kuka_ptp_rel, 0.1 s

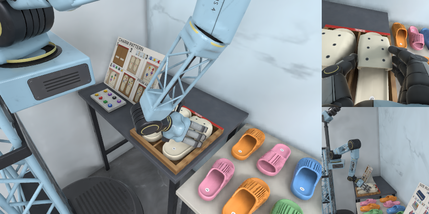R joints 57 69 6 139 145 67 -125, 470 -247 850, 77 -5 -64, 3 -99 11, 93, tips 0 -61 176, 30 43 178, 0 55 178, -30 54 178. Torso joints 670. Camera -1 -584 1399, 53 59 -61, 75 -67 1

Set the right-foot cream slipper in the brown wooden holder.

PTP_REL {A1 0.07, A2 0.05, A3 -0.02, A4 0.17, A5 0.12, A6 0.27, A7 -0.05}
GRIP(78.4)
